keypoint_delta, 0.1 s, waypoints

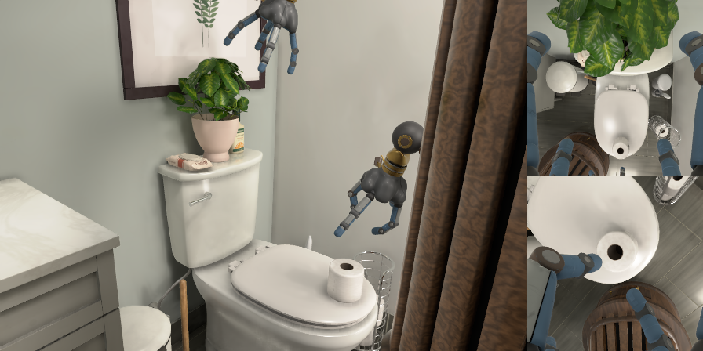R 310 464 1017, -22 94 25, 66 33 -67, 53, tips 0 -37 179, 146 0 158, 0 36 179, -146 0 158. L -10 12 1259, -41 89 22, -7 -27 96, 195, tips 0 110 179, 110 0 179, 0 -109 179, -109 0 179. Camera 1167, 1 31 95, 100 -2 0

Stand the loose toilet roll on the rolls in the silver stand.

R486505482501494514495501500t500499500i500500500m500500500r500500500 L526497478499505498501498496t500500501i500500499m500500500r500500500
